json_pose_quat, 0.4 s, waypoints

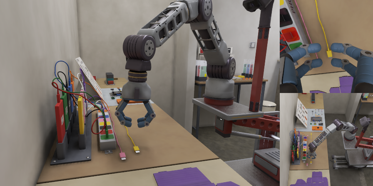R 883 375 69, 6 -3 -100, -98 21 -7, 18, tips 19 -17 131, 18 17 131, -18 17 131, -18 -17 130. Base. Camera 1008 976 310, -23 -95 -21, -97 23 0
{"arm": {"position": [0.883, 0.375, 0.069], "rotation": [0.016, -0.630, 0.776, -0.029], "gripper": 0.018, "thumb": [0.019, -0.017, 0.131], "index": [0.018, 0.017, 0.131], "middle": [-0.018, 0.017, 0.131], "ring": [-0.018, -0.017, 0.130]}, "base": [0.000, 0.000, 0.000]}

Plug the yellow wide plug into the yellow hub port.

{"arm": {"position": [0.885, 0.380, 0.012], "rotation": [-0.041, -0.704, 0.708, -0.039], "middle": [-0.018, 0.018, 0.131], "ring": [-0.018, -0.017, 0.131]}}
